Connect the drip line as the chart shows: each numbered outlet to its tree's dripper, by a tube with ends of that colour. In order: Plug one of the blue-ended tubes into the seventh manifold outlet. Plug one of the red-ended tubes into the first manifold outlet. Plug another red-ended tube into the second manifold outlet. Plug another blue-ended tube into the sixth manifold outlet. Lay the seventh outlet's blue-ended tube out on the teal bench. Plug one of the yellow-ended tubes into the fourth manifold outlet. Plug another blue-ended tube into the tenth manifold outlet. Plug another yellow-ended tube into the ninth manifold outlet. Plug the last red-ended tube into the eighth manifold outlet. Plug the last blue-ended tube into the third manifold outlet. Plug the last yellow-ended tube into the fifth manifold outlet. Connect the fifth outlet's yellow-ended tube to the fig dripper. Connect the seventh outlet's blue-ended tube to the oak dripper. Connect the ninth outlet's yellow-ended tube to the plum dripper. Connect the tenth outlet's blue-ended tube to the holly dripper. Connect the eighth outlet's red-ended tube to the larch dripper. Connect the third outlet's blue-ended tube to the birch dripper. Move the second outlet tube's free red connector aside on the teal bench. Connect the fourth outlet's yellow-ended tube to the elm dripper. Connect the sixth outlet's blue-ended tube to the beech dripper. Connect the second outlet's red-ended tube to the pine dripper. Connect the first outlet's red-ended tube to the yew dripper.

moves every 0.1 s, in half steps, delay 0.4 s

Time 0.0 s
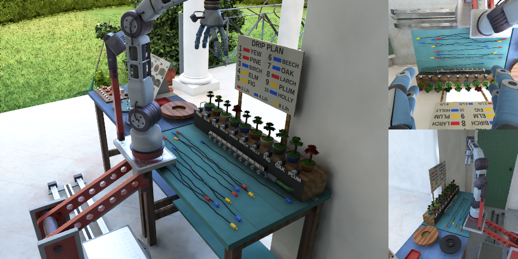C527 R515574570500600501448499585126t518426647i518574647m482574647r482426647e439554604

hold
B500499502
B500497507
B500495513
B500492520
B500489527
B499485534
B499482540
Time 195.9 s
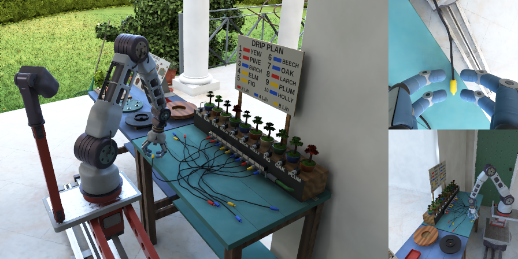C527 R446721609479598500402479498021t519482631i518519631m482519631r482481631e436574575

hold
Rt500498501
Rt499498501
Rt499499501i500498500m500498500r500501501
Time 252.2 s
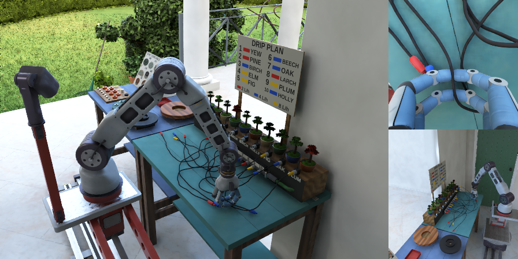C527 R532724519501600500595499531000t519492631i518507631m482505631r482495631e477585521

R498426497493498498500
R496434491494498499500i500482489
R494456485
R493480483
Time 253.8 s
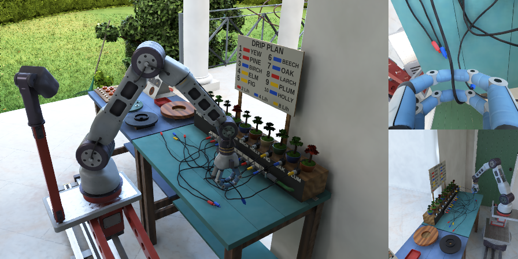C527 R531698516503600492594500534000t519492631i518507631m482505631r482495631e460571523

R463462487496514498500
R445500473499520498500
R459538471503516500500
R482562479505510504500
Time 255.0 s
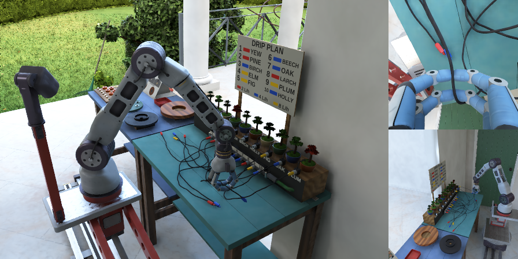C527 R527702514502600493596500527000t519492631i518507631m482505631r482495631e460571522

hold
R501500502
R505502506502496499500
R508504514503490500500
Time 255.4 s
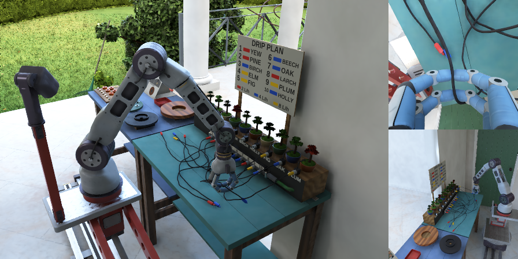C527 R528703514502600493596500527000t519492631i518507631m482505631r482495631e461572522

R513506525503480500500
R519508536503472500500
R524510542503468500500
R524508547502464503500
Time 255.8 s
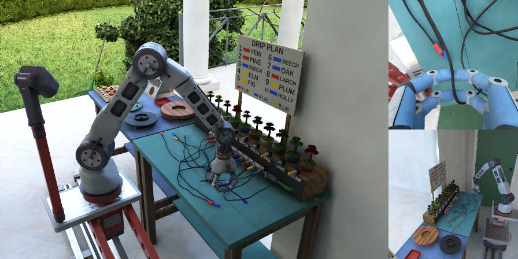C527 R528703515502600494596500529000t519492631i518507631m482505631r482495631e461572522

R523502548501462502500
R522494551502462499500
R520490547502464499500
R518482544500468500500
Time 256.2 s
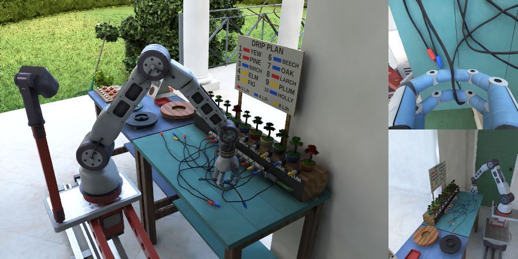C527 R533705523502600496588500548000t519492631i518507631m482505631r482495631e464574524

R511464532499476498500
R505442521496486495500
R500430510495496494500
R498430507495500494500
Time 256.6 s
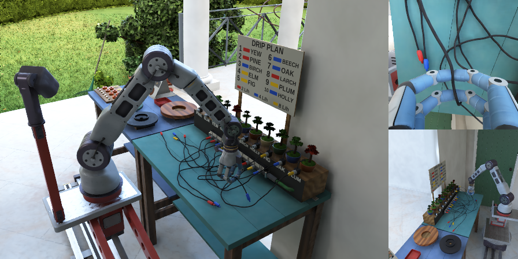C527 R537703533503600498571500570000t519492631i518507631m482505631r482495631e467576529

R498446501
R500464500497500500500
R500484500497500500500
hold
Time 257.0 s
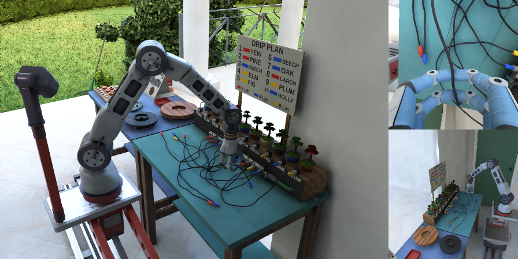C527 R538691537507600495565499576000t519492631i518507631m482505631r482495631e461572531

R500500500
hold
hold
R498500494500504500500
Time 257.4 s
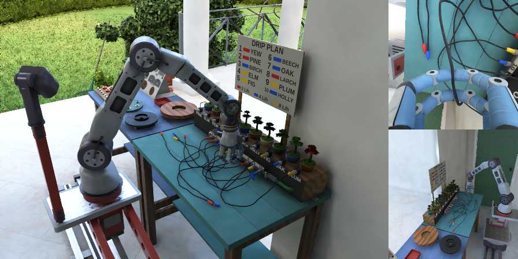C527 R538685537508599493565500576000t519492631i518507631m482505631r482495631e456569531

R492500486500510500500
R484498472500520500500
R476498461500528500500
R470498453500534500500
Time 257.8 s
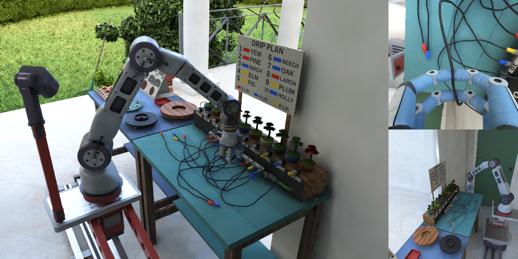C527 R538685537508599493565500576000t519492631i518507631m482505631r482495631e456569531

R470498450500536500500
R471502447500538500500
R472508449501536502500
R480528455501532502500
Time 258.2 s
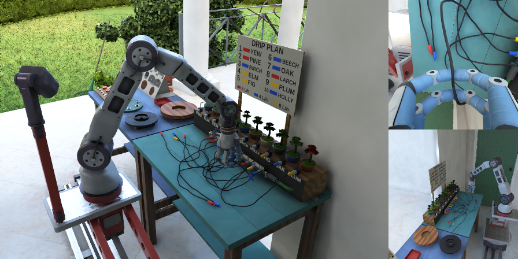C527 R534684530507599492576500564000t519492631i518507631m482505631r482495631e454567529

R493552463504526502500
R504568475504518502500
R509574481504512502500
R509576486504510502500
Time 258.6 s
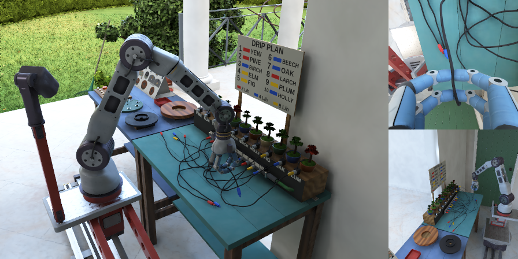C527 R528685520504600491591500542000t519492631i518507631m482505631r482495631e450566525

R509574486506510501500
R508568494506506501500
R505560504503504500500
R501550512503502500500
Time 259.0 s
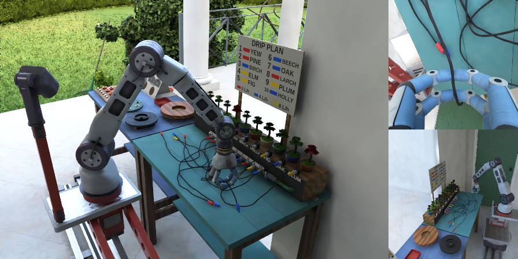C527 R528700514501600494595500530000t519492630i518507631m482505631r482495631e459570522

R499544516503500500500
R499542518503498500500
R497540520503498500500
R497534517504498499500
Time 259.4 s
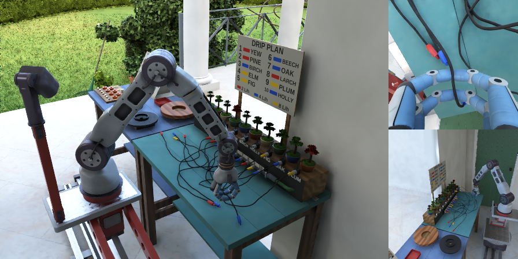C527 R530714514500600497597501525000t519492630i518507631m482505631r482495631e469577520

R499528513
R499516506
hold
hold
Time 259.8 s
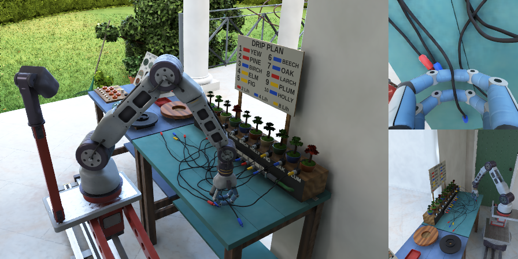C527 R529723518500600499596500526000t519492630i518507631m482505631r482495631e475582521

hold
hold
hold
hold
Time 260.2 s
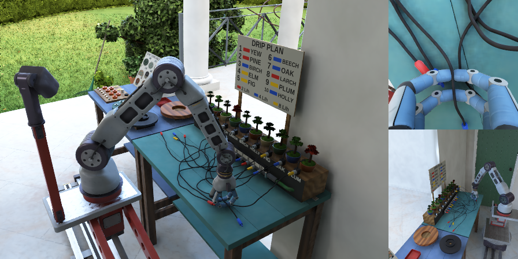C527 R529725519500600500596500527000t519492630i518507631m482505631r482495631e477584521

hold
Rt499506496i500489493m500491493r500509493
Rt499497499i500502498m500504498r500497498
Rt500490500i500511500m500513500r500488500
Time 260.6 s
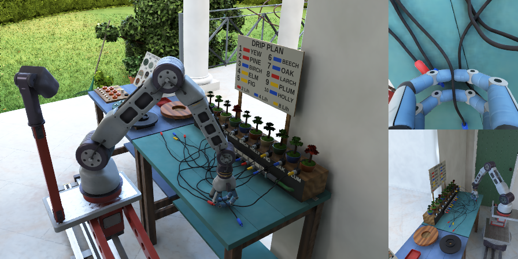C527 R529725519500600500596500527000t519492630i518507631m482505631r482495631e477584521

Rt500489500i500513500m500513501r500487500
Rr500490501
Rt500497500i500505500
Ri500501500
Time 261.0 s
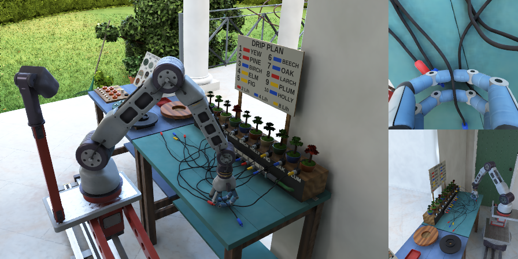C527 R529725519500600500596500527000t518491630i518507630m482507629r482493630e477584521

hold
hold
hold
hold
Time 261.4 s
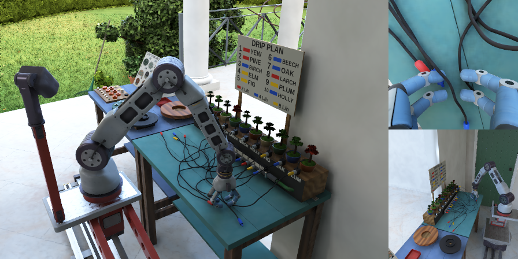C527 R529725519500600500596500527022t518481630i518519630m482518631r482482630e477584521

hold
hold
R501498502
R501490502
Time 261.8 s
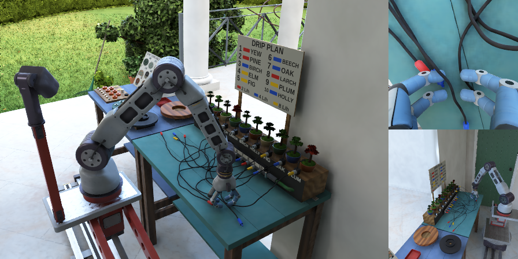C527 R529725519500600500596500527022t518481630i518519630m482519631r482482631e477584521

R500476500
R500454500
R500436497
R508426487498496504500
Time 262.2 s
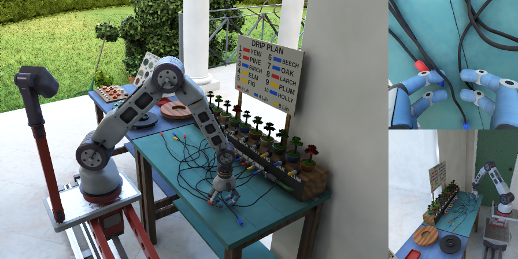C527 R529725519500600500596500527022t518481630i518519630m482519631r482482631e477584521

R517426473497494510500
R533448451495488514500
R547478428494484519500
R551506420491482522500
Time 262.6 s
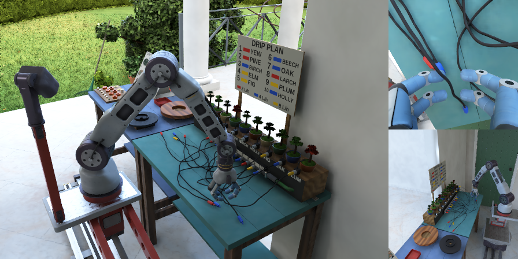C527 R529715519500600500596500527022t518481630i518519630m482519631r482482631e471579521

R547524426490484520500
R532546449492488513500
R517560475
R505552494498498501500
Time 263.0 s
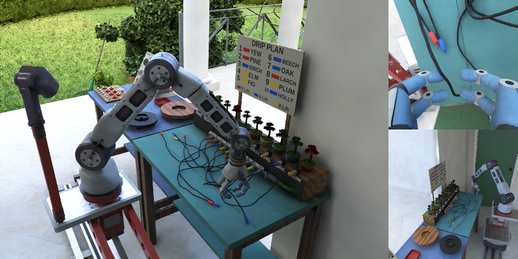C527 R537706507489599496593511536022t518481630i518519630m482519631r482482631e471580518

R502532499
R500516500
hold
hold
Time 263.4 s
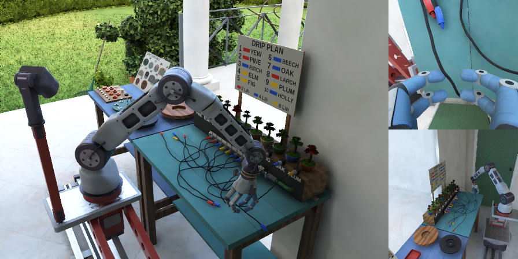C527 R542715497481598492589521542022t518481630i518519630m482519631r482482631e483591513

hold
hold
hold
hold
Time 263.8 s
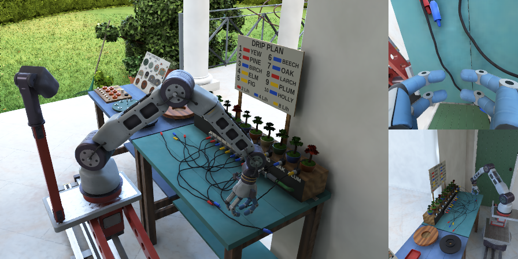C527 R542718497481598491588521542022t518481630i518519630m482519631r482482631e485594513

hold
hold
R503500498500496500500
R506500495502492499500
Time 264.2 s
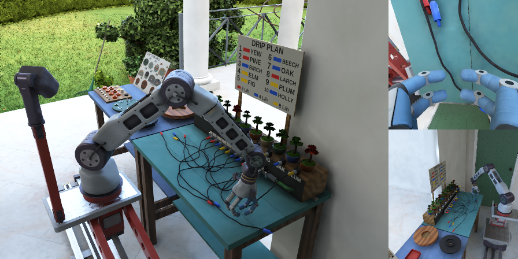C527 R542718497481598491588521542022t518481630i518519630m482519631r482482631e485593513

R510500493502484496500
R514500489504476495500
R521500487504470495500
R521500485504466495500
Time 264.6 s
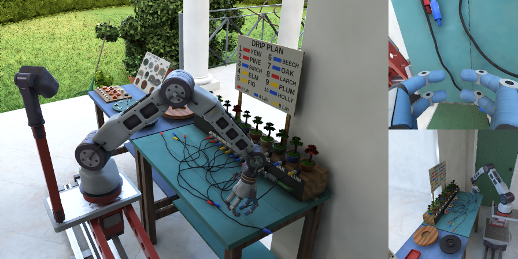C527 R543718497482598491588520544022t518481630i518519630m482519631r482482631e485594513

R521502485505466494500
R521502485505466494500
R523500483505466494500
R523500483505466494500
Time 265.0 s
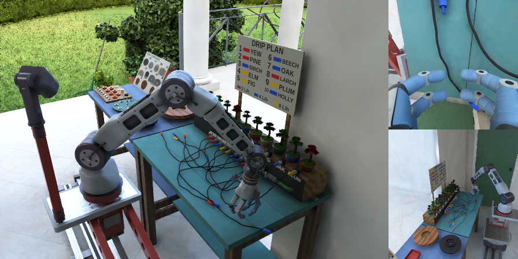C527 R546718495487599491579516559022t518481630i518519630m482519631r482482631e485594512

R523500483506466495500
R521502485506464495500
R521502485505464496500
R523500483506466498500
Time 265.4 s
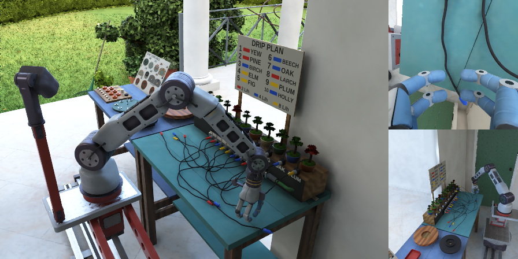C527 R551718491494599492562510578022t518481630i518519630m482519631r482482631e485594510

R521500485506470498500
R518500487508474497500
R513502491506480498500
R508500494502488499500
